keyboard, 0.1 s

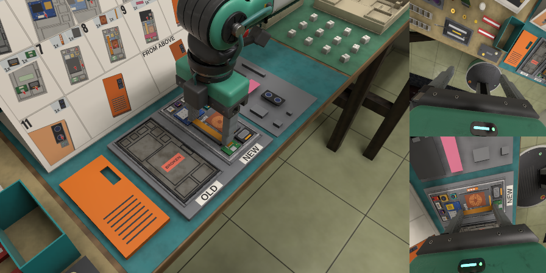R 12 432 389, 0 100 0, 72 0 -69, 70. L -195 233 47, 0 100 0, 49 0 87, 110. Camera 467, 1 77 64, 100 -1 0

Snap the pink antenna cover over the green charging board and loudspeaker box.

R> a1 z11
